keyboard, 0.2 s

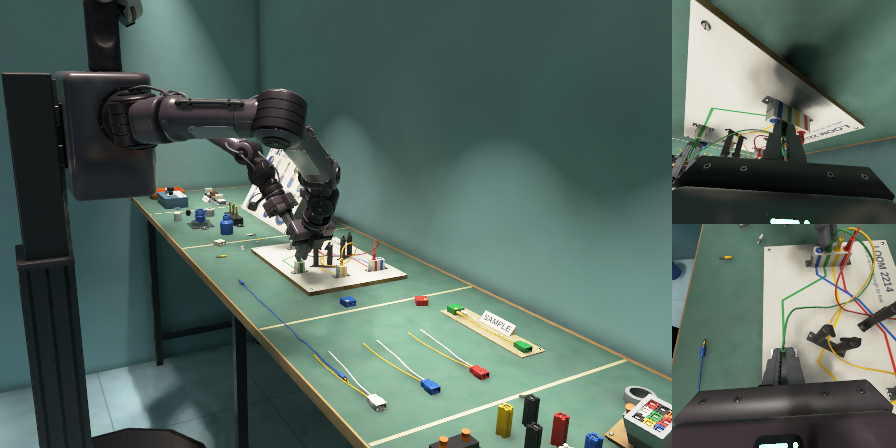R -82 463 1448, -27 83 49, 86 -2 51, 7. L -108 466 1683, 54 79 -29, 45 2 89, 7. Base. Camera 526, 0 25 97, 100 -2 0

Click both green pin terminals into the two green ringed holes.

R> f7 x7 L> f7 w1 x7
